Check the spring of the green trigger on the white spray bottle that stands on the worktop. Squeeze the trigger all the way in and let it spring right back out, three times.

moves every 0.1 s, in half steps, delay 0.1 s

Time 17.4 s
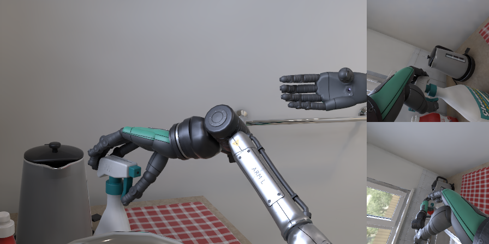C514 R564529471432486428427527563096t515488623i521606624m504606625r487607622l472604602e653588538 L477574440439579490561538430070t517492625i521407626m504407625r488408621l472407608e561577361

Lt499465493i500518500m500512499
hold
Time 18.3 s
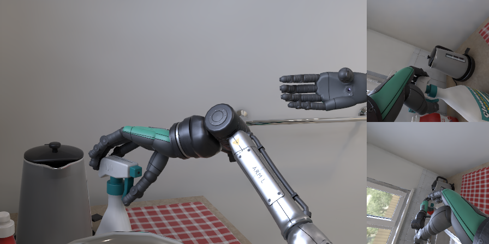C514 R564529471432486428427527563096t515488623i521606624m504606625r487607622l472604602e653588538 L477573440439579489561537430073t517495625i522407626m504407625r488411621l472409608e561577361

Lt500495500i500499500m500499500r500497500l500498500
L501496501499500499500t500494501i499500501m500499500r500496500l500497499
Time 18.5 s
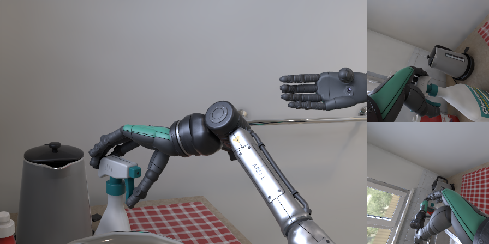C514 R564529471432486428427527563096t515488623i521606624m504606625r487607622l472604602e653588538 L478573440440579488561536429084t516503624i522404625m504404625r488410621l472408608e561576361

Lt499502501i499495501m500493500r500492500l500492496
L502496504t499507500i499494500m500488500r500488500
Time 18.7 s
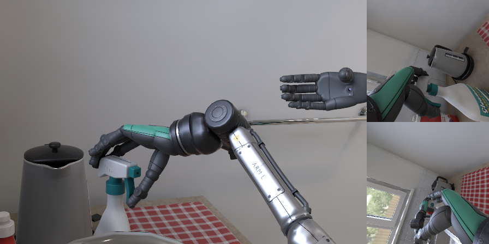C514 R564529471432486428427527563096t515488623i521606624m504606625r487607622l472604602e653588538 L478573440440579488561535429086t516503624i522402625m504403625r487408621l472407608e561576362

L506492503t499510498i499495499m500491500r500492500l500493496
L513484504i499496499m500497500r500494500l500494497
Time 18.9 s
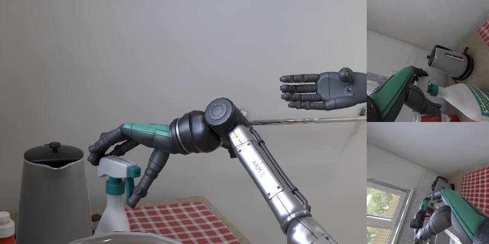C514 R564529471432486428427527563096t515488623i521606624m504606625r487607622l472604602e653588538 L478572440440579488561535429096t515509624i521397625m504394625r487398622l473403606e561575362

L521472503t500502499i500498499r500496500l499494497
L530464506m500501500l499495497
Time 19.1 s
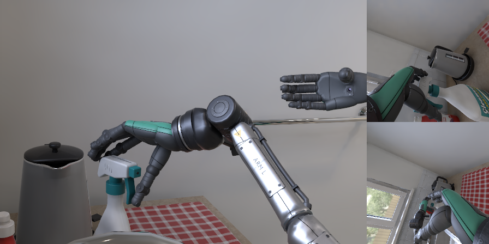C514 R564529471432486428427527563096t515488623i521606624m504606625r487607622l472604602e653588538 L479571440440579488561535429096t515513623i521395624m504393625r487396622l473401605e561575362

L540454507
L551448507
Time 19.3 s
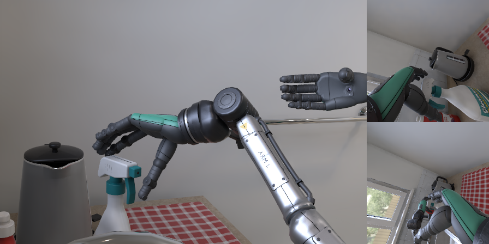C514 R564529471432486428427527563096t515488623i521606624m504606625r487607622l472604602e653588538 L482567441440579488561535429096t515512623i521395624m504393625r487393622l472397603e561574362

L565442506e497476494
L577444503
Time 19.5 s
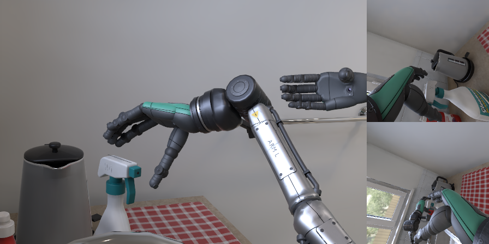C514 R564529471432486428427527563096t515488623i521606624m504606625r487607622l472604602e653588538 L487562442440579488561535429096t515512623i521394624m504393625r487393622l473399604e560573363

L586452501
L590462497
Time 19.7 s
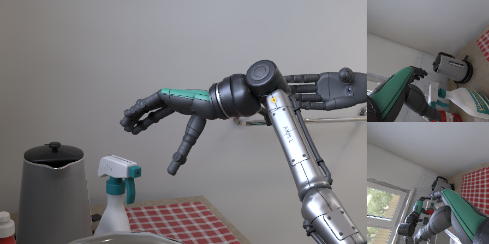C514 R564529471433486428427527563096t515488623i521606624m504606625r487607622l472604602e653588538 L494556442440579488561535429096t515512623i521394624m504393625r487393622l473399604e560570362

L579476497
L558488496
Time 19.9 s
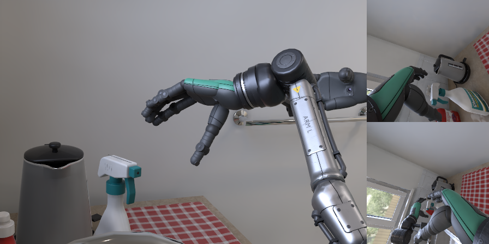C514 R564529471433486428427527563096t515488623i521606624m504606625r487607622l472604602e653588538 L503552442440579488561535429096t515512623i521394624m504393625r487393622l473399604e560569361

L531496499
L510498498
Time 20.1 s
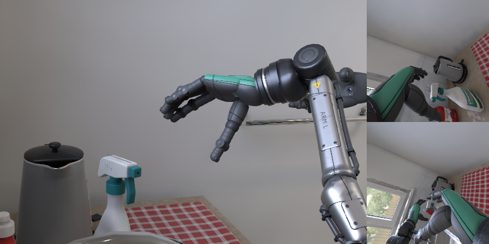C514 R564529471433486428427527563096t515488623i521606624m504606625r487607622l472604602e653588538 L511550442440579488561535429096t515512623i521394624m504393625r487393622l473399604e560569361

hold
hold
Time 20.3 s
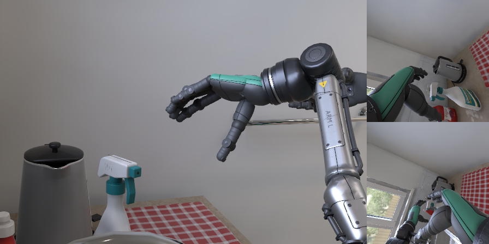C514 R564529471433486428427527563096t515488623i521606624m504606625r487607622l472604602e653588538 L511550442440579488561535429096t515512623i521394624m504393625r487393622l473399604e560568361

hold
hold
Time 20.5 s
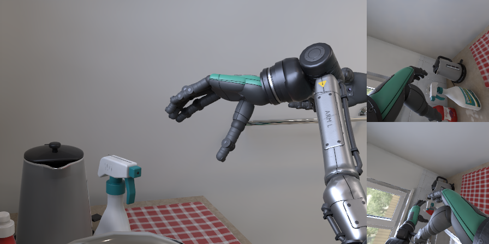C514 R564529471432486428427527563096t515488623i521606624m504606625r487607622l472604602e653588538 L511550442440579488561535429096t515512623i521394624m504393625r487393622l473399604e560568361

L500500500
L500502500
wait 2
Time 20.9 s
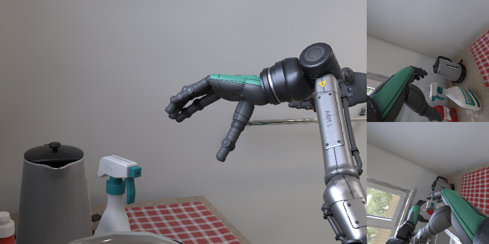C514 R564529471432486428427527563096t515488623i521606624m504606625r487607622l472604602e653588538 L511551442441579488561535429096t515512623i521394624m504393625r487393622l473399604e560569361

hold
hold
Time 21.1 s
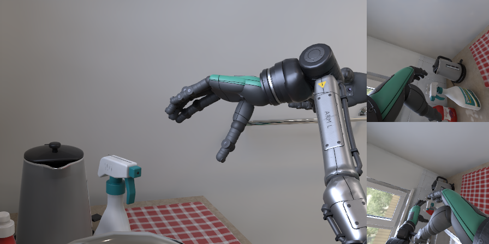C514 R564529471432486428427527563096t515488623i521606624m504606625r487607622l472604602e653588538 L511551442441579488561535429096t515512623i521394624m504393625r487393622l473398604e560569361

hold
hold
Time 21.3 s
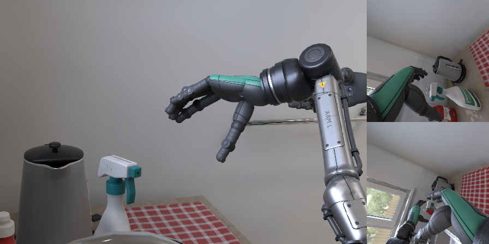C514 R564529471432486428427527563096t515488623i521606624m504606625r487607622l472604602e653588538 L511551442441579488561535429096t515512623i521394624m504393625r487393622l473398604e560569361

hold
hold
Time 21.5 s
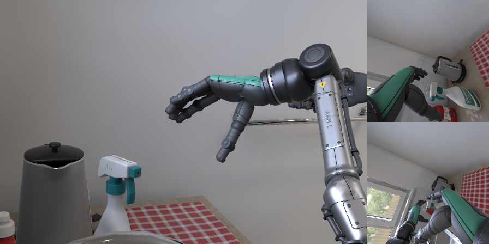C514 R564529471432486428427527563096t515488623i521606624m504606625r487607622l472604602e653588538 L511551442441579488561535429096t515512623i521394624m504393625r487393622l473398604e560569361

hold
